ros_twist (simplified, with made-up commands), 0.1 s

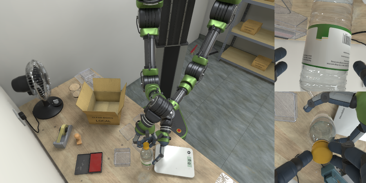R 653 -338 1084, 18 2 -98, -8 100 0, 23, tips 0 -20 144, 12 20 146, -12 21 147. L 649 -326 970, 43 -77 -47, 87 48 0, 100, tips 0 59 145, 12 -58 147, -12 -58 147. Camera 1039 -433 1867, -68 10 -72, 15 99 -1

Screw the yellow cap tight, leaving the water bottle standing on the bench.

right_twist: {linear: {x: 0.000, y: 0.000, z: 0.000}, angular: {x: 0.00, y: 0.00, z: 0.00}}
right_gripper: {position: 0.008}
right_thumb: {thumb_x: 0.000, thumb_y: 0.000, thumb_z: 0.000}
right_index: {index_x: 0.000, index_y: 0.000, index_z: 0.000}
right_middle: {middle_x: 0.000, middle_y: 0.000, middle_z: 0.000}
left_twist: {linear: {x: -0.064, y: 0.116, z: 0.074}, angular: {x: 0.00, y: 0.00, z: 0.00}}
left_gripper: {position: 0.100}
left_thumb: {thumb_x: 0.000, thumb_y: 0.000, thumb_z: 0.000}
left_index: {index_x: 0.000, index_y: 0.000, index_z: 0.000}
left_middle: {middle_x: 0.000, middle_y: 0.000, middle_z: 0.000}
